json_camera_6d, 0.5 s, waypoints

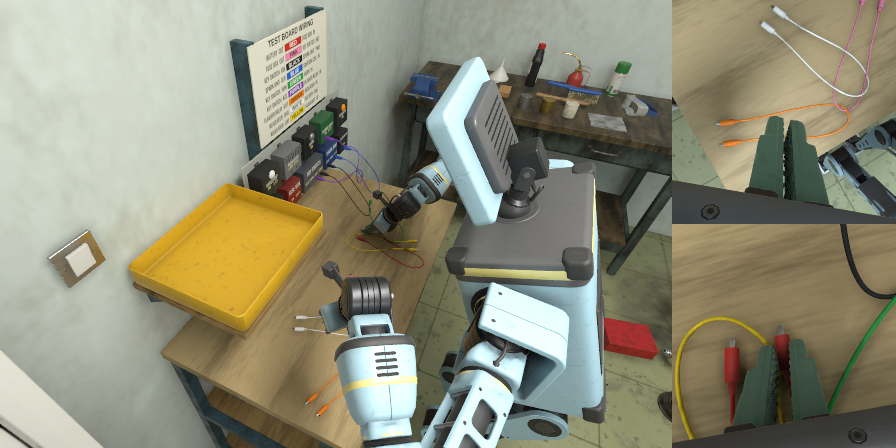R 116 20 1424, -55 39 74, 47 -59 66, 10. L 12 204 831, -18 40 90, 92 -25 30, 4. Base. Camera 981, 1 -75 -66
{"right": {"position": [0.116, 0.020, 1.424], "rotation": [-0.693, -0.708, -0.138, 0.468, -0.587, 0.660], "gripper": 0.010}, "left": {"position": [0.012, 0.204, 0.831], "rotation": [-0.347, -0.881, 0.323, 0.921, -0.254, 0.296], "gripper": 0.004}, "base": [0.000, 0.000, 0.000]}

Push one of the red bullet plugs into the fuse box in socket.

{"right": {"position": [0.116, 0.020, 1.426], "rotation": [-0.693, -0.707, -0.138, 0.468, -0.588, 0.660], "gripper": 0.025}, "left": {"position": [0.011, 0.205, 0.831], "rotation": [-0.347, -0.880, 0.323, 0.921, -0.254, 0.296], "gripper": 0.007}, "base": [0.000, 0.000, 0.000]}
